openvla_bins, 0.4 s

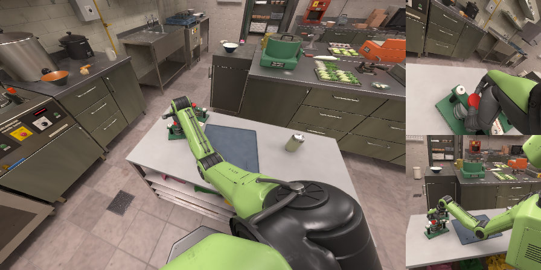R -150 -63 778, 0 66 75, -43 -68 60, 17, tips 17 24 106, 17 68 108, 6 45 63, -10 43 56. Head -28 49. Camera 633, 0 -66 -75

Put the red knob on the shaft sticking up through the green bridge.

128 129 130 128 128 128 6 128 128 128 128 128 128 128 128 128 128 128 128 128 128
